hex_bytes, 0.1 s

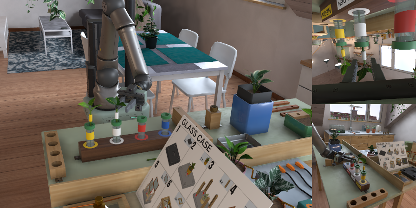R -107 542 1171, -32 13 -94, 95 1 -32, 30. Camera 711, 2 41 91, 100 -4 0

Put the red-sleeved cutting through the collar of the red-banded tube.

7C58957CA7DA88D7EDBA1
